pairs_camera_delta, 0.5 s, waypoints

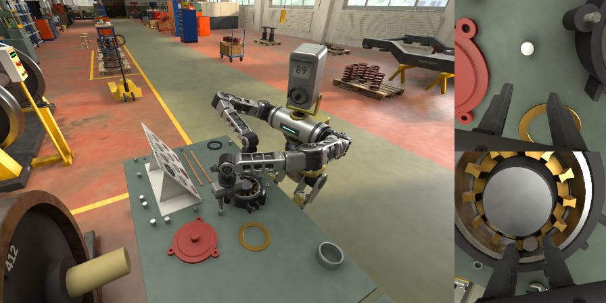R 99 123 1034, 0 82 58, -96 -17 23, 28. L -2 214 858, -1 82 57, 91 -24 35, 40. Base. Camera 774, 0 -82 -58

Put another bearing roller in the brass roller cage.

R: position x=-40 y=-44 z=-1 rotation rx=-2.9 ry=+0.2 rz=+3.7 grip=+12 | L: position x=-33 y=-11 z=+43 rotation rx=+0.1 ry=+0.5 rz=+0.3 | base forward=+0 left=+0 turn_left=+0.0
